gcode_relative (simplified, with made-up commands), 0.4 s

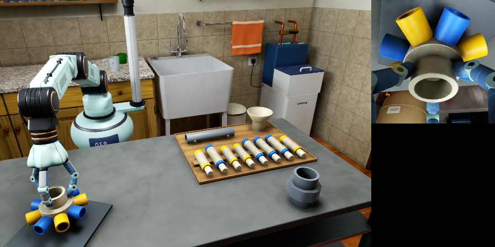R 727 -134 112, 25 -5 -97, 63 77 12, 50, tips 0 -33 146, 28 18 146, -29 16 146. Base. Camera 1373 31 594, -86 27 -44, 31 95 -2

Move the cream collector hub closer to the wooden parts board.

G91 G1 X-12.2 Y8.4 Z0.6 A0.4 B-0.1 C-0.1 S35.4
M100 (thumb) 0.0 -0.5 1.0
M100 (index) -0.3 0.5 1.0
M100 (base) 0.3 -0.3 0.0
